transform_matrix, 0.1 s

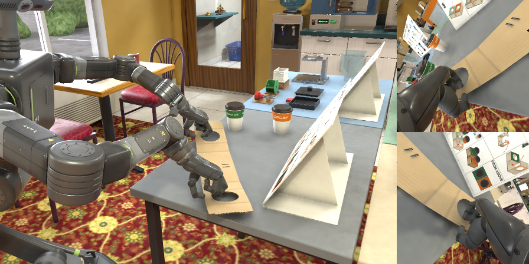R 573 -189 17, -1 -18 -98, 100 -2 0, 8, tips 17 30 107, 18 62 108, 6 45 63, -10 43 56, -22 42 51. L 576 223 18, 0 18 -98, -100 1 0, 8, tips 18 -30 108, 18 -62 108, 6 -45 63, -10 -43 56, -22 -42 51. Base. Camera 505 -986 566, 5 92 -40, 100 -7 -4
right matrix: 0.015 1.000 -0.007 0.573 0.983 -0.016 -0.182 -0.189 -0.182 -0.004 -0.983 0.017; gripper: 0.008; thumb: 0.017 0.030 0.107; index: 0.018 0.062 0.108; middle: 0.006 0.045 0.063; ring: -0.010 0.043 0.056; little: -0.022 0.042 0.051
left matrix: -0.007 -1.000 -0.003 0.576 -0.984 0.006 0.180 0.223 -0.180 0.004 -0.984 0.018; gripper: 0.008; thumb: 0.018 -0.030 0.108; index: 0.018 -0.062 0.108; middle: 0.006 -0.045 0.063; ring: -0.010 -0.043 0.056; little: -0.022 -0.042 0.051
base: 0.000 0.000 0.000

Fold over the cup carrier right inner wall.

right matrix: 0.013 1.000 -0.007 0.573 0.983 -0.014 -0.183 -0.189 -0.183 -0.005 -0.983 0.017; gripper: 0.010; thumb: 0.017 0.029 0.107; index: 0.018 0.063 0.108; middle: 0.006 0.044 0.063; ring: -0.010 0.044 0.055; little: -0.021 0.042 0.051
left matrix: -0.009 -1.000 -0.004 0.576 -0.983 0.009 0.181 0.223 -0.181 0.006 -0.983 0.018; gripper: 0.010; thumb: 0.018 -0.029 0.108; index: 0.018 -0.063 0.108; middle: 0.006 -0.044 0.063; little: -0.021 -0.041 0.051
